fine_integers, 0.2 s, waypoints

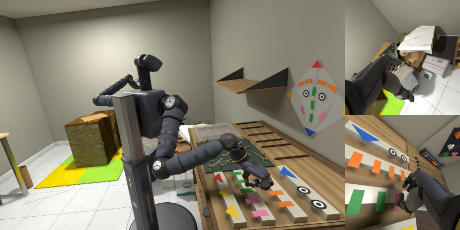R 53 -663 922, -10 -6 -99, 38 -93 1, 7, tips 18 31 106, 18 63 108, 6 44 74, -10 40 66, -22 39 60. L 318 500 1174, 0 -1 -100, -97 -26 0, 96, tips 15 12 123, 21 -106 124, 4 -106 125, -13 -107 122, -28 -104 102. Base. Camera -547 -888 1427, 64 72 -27, 72 -68 -11
5330,-66264,92179,30430,5975,-1731,744,1760,3084,10628,1773,6292,10776,632,4364,7425,-1007,3998,6634,-2156,3915,5987,31845,49979,117435,24900,-19091,62,9600,1509,1198,12309,2107,-10566,12423,400,-10620,12530,-1252,-10689,12155,-2813,-10439,10221,0,0,0

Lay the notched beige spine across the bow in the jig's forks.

5969,-70443,91922,30898,1668,-2845,718,1754,3129,10606,1787,6309,10736,644,4325,7433,-1021,4017,6546,-2092,3915,5941,31872,49971,117433,24976,-19131,-10,9600,1509,1198,12309,2107,-10566,12423,400,-10620,12530,-1252,-10689,12155,-2813,-10439,10221,-1,0,-7
